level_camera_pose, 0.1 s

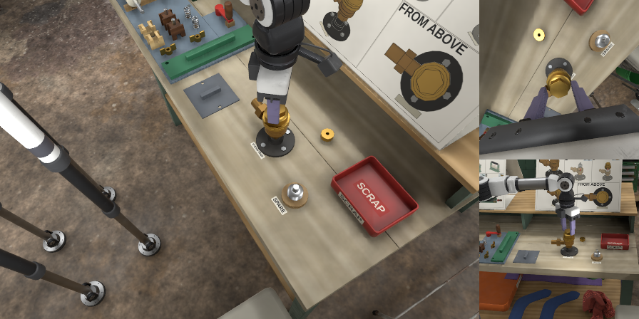R 32 504 410, 0 100 0, -21 0 -98, 46. Camera 623, -6 86 51, 100 7 0
R508626352500600500479500402046

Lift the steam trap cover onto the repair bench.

R508626352500600500450500413046
